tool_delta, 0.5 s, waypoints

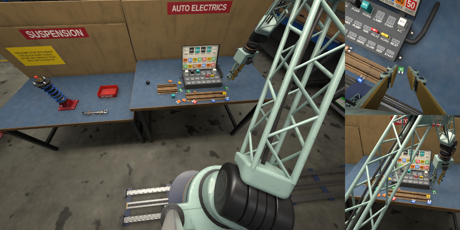R 499 626 820, -7 99 8, 92 3 39, 38. Base. Camera 1584, 0 82 57, 100 0 0

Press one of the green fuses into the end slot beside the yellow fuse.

R490504567495492500500
